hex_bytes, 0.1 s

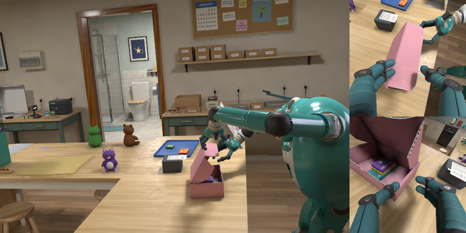R 185 622 1762, -81 49 -32, -48 -23 85, 33, tips 0 -25 145, 12 24 146, -12 25 147. L 144 484 1555, -6 78 62, 99 -2 11, 52, tips 0 35 145, 12 -34 147, -12 -34 147. Base. Camera 732, -2 21 98, 100 8 0

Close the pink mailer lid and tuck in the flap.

80D81081281C7C17BEBD68008008008008008008008008008B77EA8AD7AE7A283395E800800800800800800800800800800800800
